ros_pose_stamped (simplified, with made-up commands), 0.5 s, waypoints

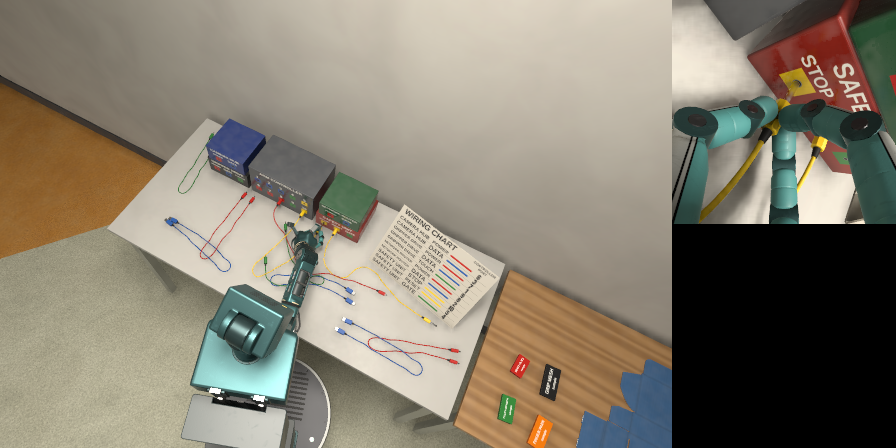R 659 -70 848, 80 -33 -50, -10 -90 43, 6, tips 0 -14 153, 4 3 148, -12 7 152. Base. Camera -154 -141 2449, 47 0 -88, 15 -99 8
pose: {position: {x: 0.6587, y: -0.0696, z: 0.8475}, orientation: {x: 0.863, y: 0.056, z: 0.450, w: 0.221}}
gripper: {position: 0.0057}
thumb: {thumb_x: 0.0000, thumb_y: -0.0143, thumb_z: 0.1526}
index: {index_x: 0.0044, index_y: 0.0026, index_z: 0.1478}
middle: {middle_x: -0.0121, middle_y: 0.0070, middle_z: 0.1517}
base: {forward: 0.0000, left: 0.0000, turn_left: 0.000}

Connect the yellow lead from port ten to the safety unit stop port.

pose: {position: {x: 0.6703, y: -0.0740, z: 0.8480}, orientation: {x: 0.863, y: 0.056, z: 0.450, w: 0.221}}
gripper: {position: 0.0000}
thumb: {thumb_x: 0.0000, thumb_y: -0.0066, thumb_z: 0.1493}
index: {index_x: 0.0044, index_y: 0.0027, index_z: 0.1477}
middle: {middle_x: -0.0035, middle_y: 0.0022, middle_z: 0.1476}
base: {forward: -0.0001, left: 0.0000, turn_left: 0.000}
